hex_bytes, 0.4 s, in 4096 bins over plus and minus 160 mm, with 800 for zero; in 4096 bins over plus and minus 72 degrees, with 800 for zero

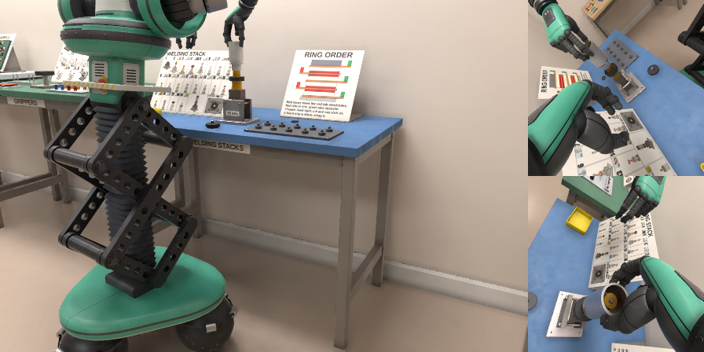R -109 3 1673, 0 100 0, -66 1 75, 47, tips 14 10 124, 24 72 125, 6 73 125, -10 42 56, -22 42 51. L -323 9 1818, 0 100 0, -79 0 61, 36, tips 15 -21 124, 24 -73 126, 6 -72 125, -10 -40 66, -21 -39 60. Base. Camera 1049, 0 30 95, 100 1 0

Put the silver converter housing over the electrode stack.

7D77FB7F98067FFC5FA8D8008008008008008008008008008008008008008008008008008008008008009FE800800800800800800800800800800800800800800800800800800
